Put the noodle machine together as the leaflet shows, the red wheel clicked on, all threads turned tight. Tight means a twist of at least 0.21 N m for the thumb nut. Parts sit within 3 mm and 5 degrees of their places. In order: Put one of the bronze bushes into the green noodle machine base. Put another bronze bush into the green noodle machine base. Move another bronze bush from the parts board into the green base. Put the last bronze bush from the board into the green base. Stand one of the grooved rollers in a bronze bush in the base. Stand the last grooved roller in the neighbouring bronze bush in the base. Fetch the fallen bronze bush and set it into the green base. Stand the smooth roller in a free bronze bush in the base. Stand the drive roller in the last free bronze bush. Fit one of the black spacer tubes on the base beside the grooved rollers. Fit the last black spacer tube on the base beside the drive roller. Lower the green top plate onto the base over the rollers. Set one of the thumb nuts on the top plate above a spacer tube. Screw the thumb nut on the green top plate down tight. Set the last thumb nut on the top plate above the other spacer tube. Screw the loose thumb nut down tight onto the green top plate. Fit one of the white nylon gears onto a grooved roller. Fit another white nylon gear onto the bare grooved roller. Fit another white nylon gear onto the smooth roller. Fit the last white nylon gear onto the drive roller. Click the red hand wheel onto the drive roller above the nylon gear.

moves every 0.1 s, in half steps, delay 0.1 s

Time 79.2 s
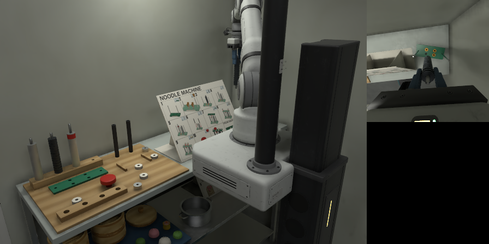C519 R569565644500600500578500563029e560487553

R536626529
R534618525
R527606520
R515582511
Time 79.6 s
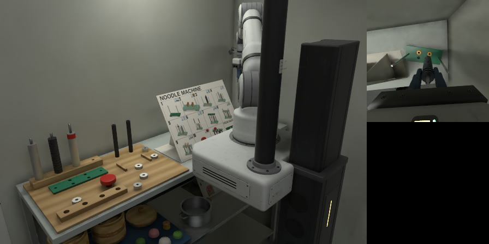C519 R576591649500600500578500563029e565501562

R504556505
R500528500
hold
hold
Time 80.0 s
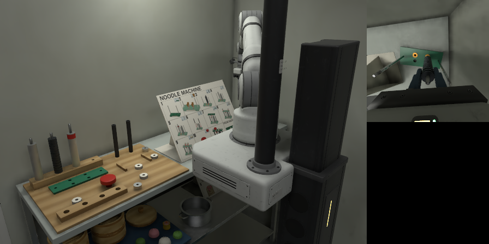C519 R577599650500600500578500563029e565505564

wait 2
R500498500
R499502502
R496506502
R496508502
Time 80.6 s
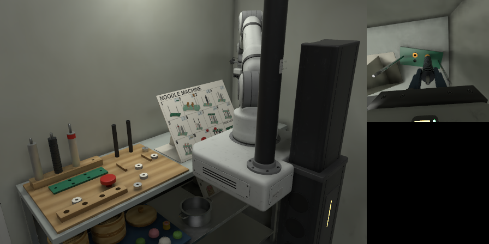C519 R576600650500600500578500563029e565506564

R497506500
R500506500
R500508500
R500510500
